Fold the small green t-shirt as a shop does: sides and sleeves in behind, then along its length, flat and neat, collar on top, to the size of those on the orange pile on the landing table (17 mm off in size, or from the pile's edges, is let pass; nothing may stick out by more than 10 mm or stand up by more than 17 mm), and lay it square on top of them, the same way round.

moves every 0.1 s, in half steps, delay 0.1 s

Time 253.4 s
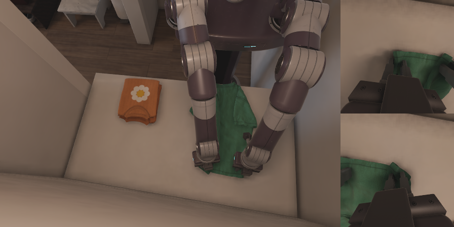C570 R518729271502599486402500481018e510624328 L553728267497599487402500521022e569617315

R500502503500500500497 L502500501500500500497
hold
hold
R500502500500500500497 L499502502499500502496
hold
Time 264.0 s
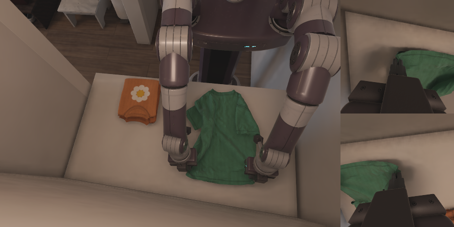C570 R501711266516597479401517502002e494610331 L559713259498598483401500515003e574607316

R486504499499506494500 L504502495497498500500
R487502497499506494500 L504502495
R488504498499506494500 L504502495497498500500
R488506498498506496500 L504502495
R490506500498506496500 L504502495
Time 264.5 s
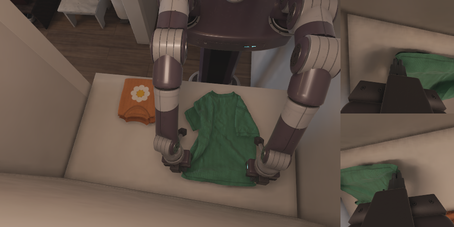C570 R497712265520596478403522509002e491612330 L560713257497598480401500514003e574608316

R490506500498506496500 L504502495
R492506501498504496500 L503502497498498499500
R493504499 L501504498
R496502499500502497500
hold
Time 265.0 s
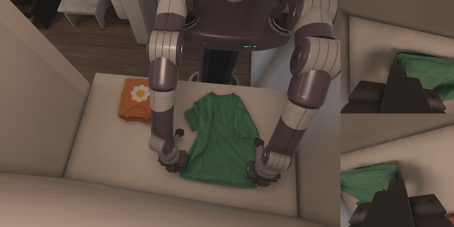C570 R494714264522595476404525512002e488614330 L561714256498598479401501513003e574609316

R500500503 L502500501
hold
hold
hold
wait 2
R504494501 L506494502499500502500
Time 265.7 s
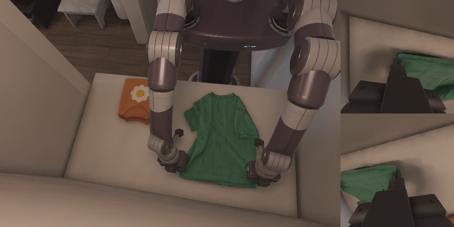C570 R494714264523594476404526513002e488614330 L561714256498598479401501513003e575609316

R509486502 L510488503
R512482505 L512484505
R513482506 L512482505
R513484503 L515484504
R513486503 L515486504
